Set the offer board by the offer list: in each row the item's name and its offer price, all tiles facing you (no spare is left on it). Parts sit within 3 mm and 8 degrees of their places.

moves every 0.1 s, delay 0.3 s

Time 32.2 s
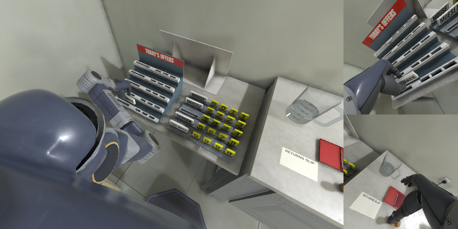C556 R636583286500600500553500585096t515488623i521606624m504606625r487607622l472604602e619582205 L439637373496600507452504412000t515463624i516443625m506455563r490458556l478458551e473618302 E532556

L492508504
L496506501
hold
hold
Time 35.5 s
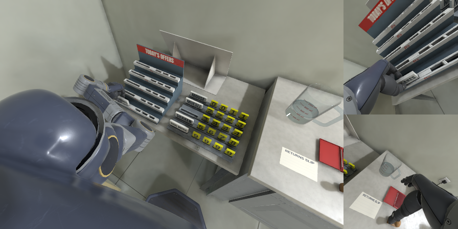C556 R636583286500600500553500585096t515488623i521606624m504606625r487607622l472604602e619583205 L431649379501600503453503412002t515465625i516442625m506455563r490458556l478458551e470616307 E532556

L509467497m500501504r500501504l500501503
L523468494m500501507r500501507l500502505
L538473491i500499500
L547483488m500499504r500500504l500500502e522507482
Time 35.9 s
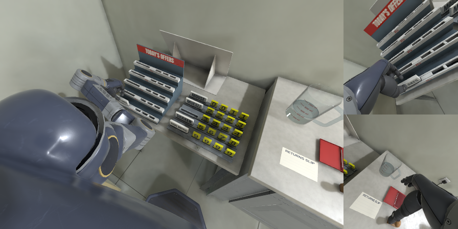C556 R636583286500600500553500585096t515488623i521606624m504606625r487607622l472604602e620583205 L433639379501600504454504412009t515470625i515436625m506456566r490459559l478459553e470615309 E532556

L550491488m500499503r500500502l501500502
L551495487m500500502r500500502
L552495488m500500502l500500502
L552495489m500500502l500500502
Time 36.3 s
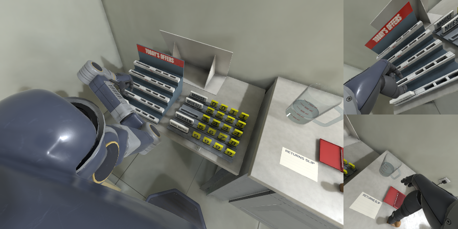C556 R636583286500600500553500585096t515488623i521606624m504606625r487607622l472604602e619582205 L452631374500600504454503412010t515471625i515435625m507456571r490459565l478460557e479618301 E532556

L552495491499501499500
L552495495
L552495499e512499489
L552495503e515496494
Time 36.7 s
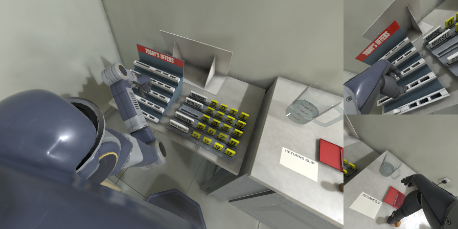C556 R636583286500600500553500585096t515488623i521606624m504606625r487607622l472604602e619582205 L475629370501600503453503412010t515471625i515435625m507456574r490460566l478461560e483622289 E532556

L552495508e517494500
L551495512e519491505
L550495514e521489508
L550494516
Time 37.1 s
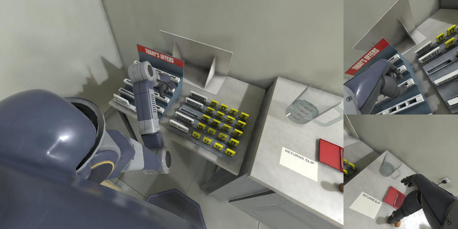C556 R636583286500600500553500585096t515488623i521606624m504606625r487607622l472604602e619582205 L498627371501600503453503412010t515471625i515435625m507456574r490460566l478461560e488620286 E532556

L550495516
L549497516
L547502515
L538518513
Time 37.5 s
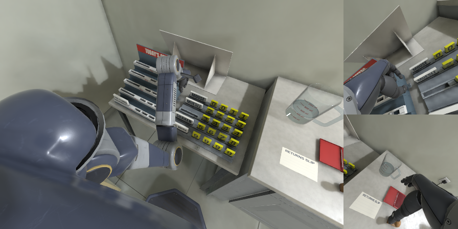C556 R636583286500600500553500585096t515488623i521606624m504606625r487607622l472604602e619582205 L520625378501600502453503412010t515471625i515435625m507456574r490460566l478461560e498615290 E532556

L526535509
L512541504500500499500
L502539501
L497533500
